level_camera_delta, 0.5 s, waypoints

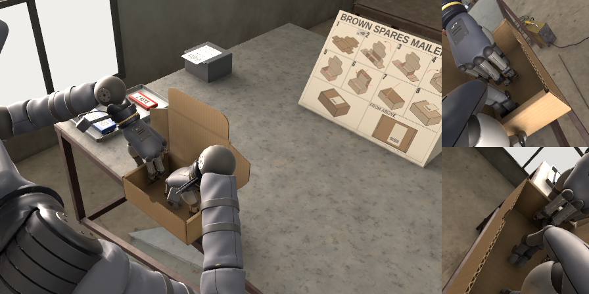R -72 824 837, 6 100 5, -72 0 70, 34, tips 14 22 124, 23 70 125, 6 72 125, -10 41 65, -21 39 58. L -166 808 937, 6 100 7, -76 0 65, 9, tips 14 -36 123, 23 -59 123, 6 -61 123, -10 -44 55, -22 -42 51. Base. Camera 1565, 1 61 79, 100 -1 0

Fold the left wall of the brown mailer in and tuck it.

R515435495499502501505t501498500i501504501m500502500r500500500l500500500 L499487502498500502491t501491497i500500500m500500500r499501503l500500500 B500500500
